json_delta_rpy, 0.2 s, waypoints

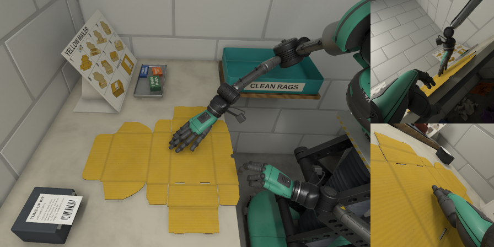R 511 -124 -21, 7 4 -100, 85 53 8, 31, tips 56 104 74, 26 144 97, 1 156 98, -18 145 97, -39 121 88. L 354 29 6, 67 -31 -67, -62 27 -74, 45, tips 15 -17 124, 24 -77 125, 7 -77 125, -10 -41 66, -21 -39 60. Base. Camera 545 483 670, 2 -72 -69, -100 -4 2

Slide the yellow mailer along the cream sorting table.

{"right": {"position": {"x": -17.3, "y": 24.0, "z": -5.6}, "rotation": {"roll": -1.0, "pitch": 1.6, "yaw": -0.6}, "grip": 0.29, "thumb": {"thumb_x": 0.0, "thumb_y": 0.2, "thumb_z": 0.1}, "index": {"index_x": 2.7, "index_y": 0.8, "index_z": -3.8}, "middle": {"middle_x": 4.0, "middle_y": -6.5, "middle_z": 7.4}, "ring": {"ring_x": 0.3, "ring_y": -1.5, "ring_z": 1.6}, "little": {"little_x": -0.5, "little_y": 2.3, "little_z": -3.1}}, "left": {"position": {"x": 0.3, "y": 0.3, "z": -0.1}, "thumb": {"thumb_x": 0.0, "thumb_y": -0.2, "thumb_z": 0.0}, "index": {"index_x": 0.0, "index_y": -0.2, "index_z": 0.0}, "middle": {"middle_x": 0.0, "middle_y": -0.1, "middle_z": 0.0}, "ring": {"ring_x": 0.0, "ring_y": -0.1, "ring_z": -0.1}, "little": {"little_x": 0.3, "little_y": 0.0, "little_z": -0.1}}, "base": {"forward": -0.1, "left": 0.0, "turn_left": 0.0}}
